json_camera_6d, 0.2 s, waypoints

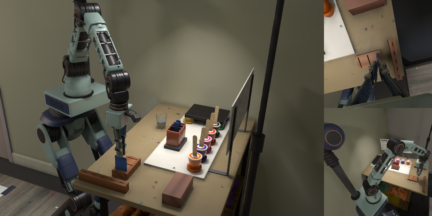R -156 163 1235, -2 91 42, -38 38 -84, 6. Base. Camera 775, 2 -91 -41
{"arm": {"position": [-0.156, 0.163, 1.235], "rotation": [0.923, 0.178, -0.340, -0.383, 0.376, -0.844], "gripper": 0.006}, "base": [0.000, 0.000, 0.000]}

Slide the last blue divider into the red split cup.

{"arm": {"position": [-0.156, 0.163, 1.234], "rotation": [0.924, 0.177, -0.339, -0.382, 0.372, -0.846], "gripper": 0.000}, "base": [0.000, 0.000, 0.000]}
